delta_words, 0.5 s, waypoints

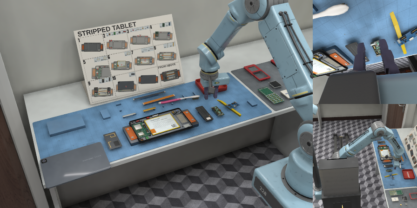R 186 826 1145, 1 100 -3, 98 0 20, 26. Base. Camera 877, -1 60 80, 100 2 0

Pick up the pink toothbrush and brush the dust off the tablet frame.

R left 18 down 1 away 17 ccw 38 B500500499
